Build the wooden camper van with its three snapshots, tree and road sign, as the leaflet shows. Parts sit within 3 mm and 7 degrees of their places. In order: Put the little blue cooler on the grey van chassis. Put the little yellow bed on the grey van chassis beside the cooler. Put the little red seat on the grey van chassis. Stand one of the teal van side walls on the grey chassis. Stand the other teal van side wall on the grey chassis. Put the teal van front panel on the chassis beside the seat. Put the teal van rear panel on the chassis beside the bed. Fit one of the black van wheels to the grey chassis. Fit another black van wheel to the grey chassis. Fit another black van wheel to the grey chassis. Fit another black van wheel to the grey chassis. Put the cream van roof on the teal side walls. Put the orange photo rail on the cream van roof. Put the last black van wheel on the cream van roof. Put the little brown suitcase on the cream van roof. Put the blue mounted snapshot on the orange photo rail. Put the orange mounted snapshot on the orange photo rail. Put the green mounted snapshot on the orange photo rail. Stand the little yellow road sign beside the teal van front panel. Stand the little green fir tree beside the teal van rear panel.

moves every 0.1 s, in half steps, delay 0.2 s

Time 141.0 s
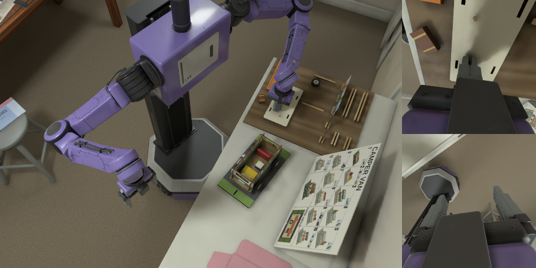C561 R446773346500600500428500431094e382752388 L576820454500600500588500452005e597754534

L454408417500506500500e519488398
L447410405500508500500e515486380
L445412396500508500500
L440422391500508500500
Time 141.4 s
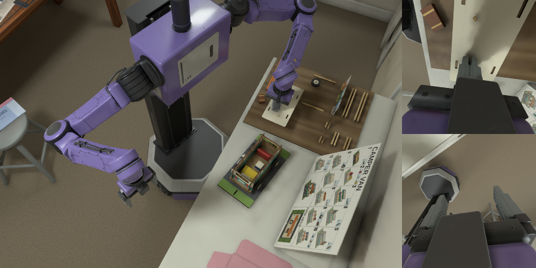C561 R446773346500600500428500431094e382752388 L570807444500600500586500449005e600752520

L437436386500508500500
L432452381500510500500e473474356
L429468376498510500500e460484359
L428480371498510500500e447494362
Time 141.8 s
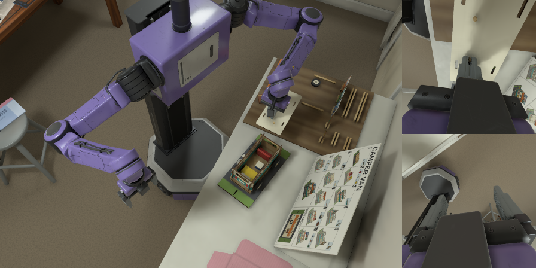C561 R446773346500600500428500431094e382752388 L561795427500600501584501445005e599746497

L427486369498510500500e436498367
L427490369498510500500e426496373
L427490369498510500500e416496381
L433496379496510499500e412502394
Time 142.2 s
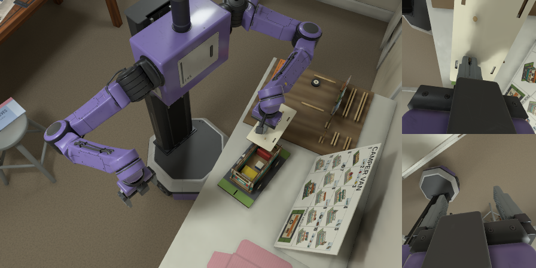C561 R446773346500600500428500431094e382752388 L550791406500600501581501441005e590745475

L442502393496508499500
L454516417498506501500
L470526443498504501500
L483530467
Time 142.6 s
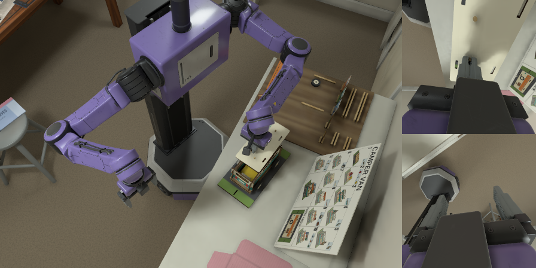C561 R446773345500600500428500431094e382752388 L539790388500600501577500437005e577745460

L494526484498502500500
L499520496
hold
hold
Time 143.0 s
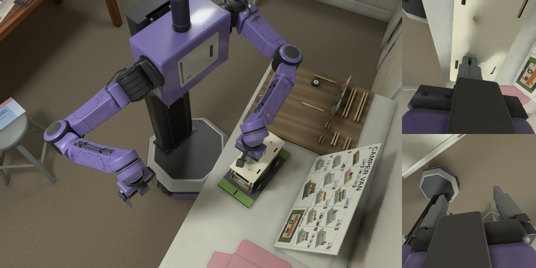C561 R446773345500600500428500431094e382752388 L536795382500600501576501436005e573747457

hold
hold
hold
hold
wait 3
